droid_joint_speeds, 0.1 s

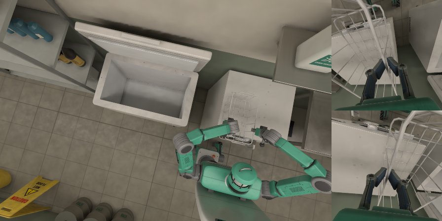R joints 151 24 53 111 135 65 -118, 424 -120 878, 17 8 -98, -1 100 8, 5. L joints 149 22 57 108 135 63 -115, 428 83 879, 17 -13 -98, 1 99 -13, 5. Torso joints 191. Base. Camera 286 497 2174, 10 4 -99, 24 -97 -2

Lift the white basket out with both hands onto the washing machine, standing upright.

[-0.01, -0.01, 0.00, -0.01, 0.00, 0.00, 0.00, 1.00, 0.00, 0.01, 0.00, 0.00, 0.00, 0.00, -0.01, 1.00, 0.000, -0.008, -0.235, -0.01]
